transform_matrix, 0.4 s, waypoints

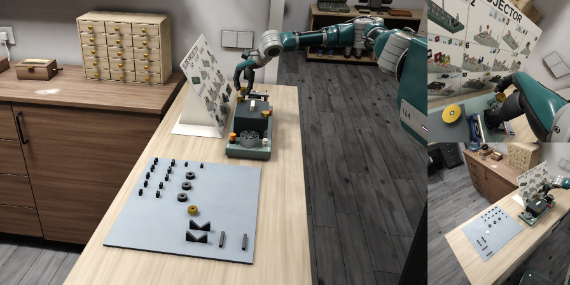R 380 -625 130, 2 0 -100, 52 -85 1, 36, tips 16 24 125, 24 70 126, 8 78 127, -10 40 66, -21 39 59. Base. Camera 674 780 695, -11 -86 -49, -99 12 2
matrix: 0.855 0.519 0.022 0.380 0.519 -0.855 0.002 -0.625 0.020 0.010 -1.000 0.130; gripper: 0.036; thumb: 0.016 0.024 0.125; index: 0.024 0.070 0.126; middle: 0.008 0.078 0.127; ring: -0.010 0.040 0.066; little: -0.021 0.039 0.059
base: 0.000 0.000 0.000

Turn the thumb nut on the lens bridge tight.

matrix: 0.863 0.505 0.016 0.363 0.505 -0.863 0.005 -0.662 0.017 0.004 -1.000 0.129; gripper: 0.031; thumb: 0.016 0.023 0.124; middle: 0.007 0.069 0.125; ring: -0.010 0.040 0.065
base: 0.000 0.000 -0.004
